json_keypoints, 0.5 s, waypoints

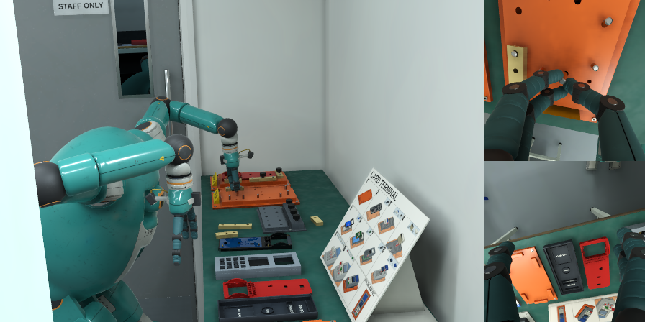R 326 -368 170, 0 1 -100, 0 100 1, 126, tips 0 -75 146, 12 74 147, -12 74 147. L 338 461 58, 7 13 -99, 28 -95 -11, 0, tips 0 7 145, 12 -10 147, -12 -2 145. Base. Camera 640 -1674 720, -12 96 -25, 99 12 -4
{"right": {"points": [326.1, -369.3, 290.3, 325.7, -440.8, 169.3, 325.8, -294.7, 171.2], "thumb": [0.0, -74.9, 145.6], "index": [11.5, 73.6, 146.7], "middle": [-11.5, 73.6, 146.7]}, "left": {"points": [329.7, 444.8, 177.0, 341.3, 451.4, 57.4, 335.6, 470.5, 59.5], "thumb": [0.0, 7.1, 145.0], "index": [11.5, -9.5, 146.7], "middle": [-11.5, -2.4, 144.7]}, "base": [0.0, 0.0, 0.000]}

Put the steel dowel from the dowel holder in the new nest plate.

{"right": {"points": [325.8, -367.9, 291.6, 325.7, -440.9, 171.6, 326.0, -294.8, 171.7]}, "left": {"points": [328.3, 444.1, 170.4, 340.1, 450.0, 50.7, 335.8, 469.4, 52.9], "thumb": [0.0, 0.4, 141.6], "index": [11.5, -0.7, 142.9], "middle": [-11.5, -1.1, 143.9]}, "base": [0.0, -0.1, -0.001]}
